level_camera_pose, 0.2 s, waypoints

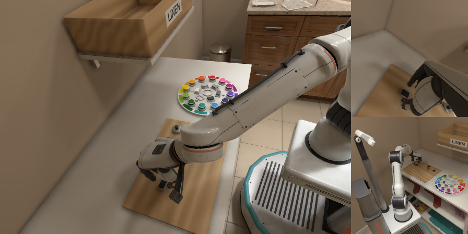R -114 592 283, -1 100 0, -90 -1 43, 25, tips 21 34 177, 21 98 179, 9 62 105, -14 57 94, -30 55 85. Camera 1438, -8 72 69, 99 11 0
R471648321499600500410499543025t500500500i500500500m500500500r500500500l500500500

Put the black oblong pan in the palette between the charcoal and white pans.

R471651321499600500410499543008t500512500i501486500r500501499
